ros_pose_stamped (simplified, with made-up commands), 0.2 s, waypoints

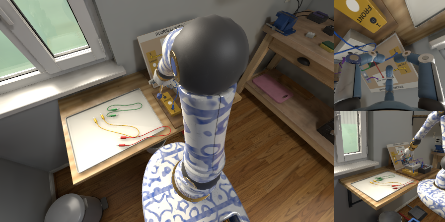R 525 -42 995, 59 -10 -80, 72 51 47, 23, tips 0 -19 133, 17 10 133, -17 10 132. Base. Camera 6 126 1538, 51 -19 -84, -35 -94 0
pose: {position: {x: 0.5254, y: -0.0418, z: 0.9951}, orientation: {x: 0.480, y: 0.819, z: 0.113, w: 0.293}}
gripper: {position: 0.0228}
thumb: {thumb_x: 0.0000, thumb_y: -0.0189, thumb_z: 0.1330}
index: {index_x: 0.0168, index_y: 0.0096, index_z: 0.1327}
middle: {middle_x: -0.0171, middle_y: 0.0101, middle_z: 0.1324}
base: {forward: 0.0000, left: 0.0000, turn_left: 0.000}

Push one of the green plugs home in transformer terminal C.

pose: {position: {x: 0.5241, y: -0.0129, z: 0.9942}, orientation: {x: 0.445, y: 0.844, z: 0.077, w: 0.289}}
gripper: {position: 0.0225}
index: {index_x: 0.0169, index_y: 0.0099, index_z: 0.1326}
middle: {middle_x: -0.0173, middle_y: 0.0101, middle_z: 0.1327}
base: {forward: -0.0001, left: 0.0000, turn_left: 0.000}
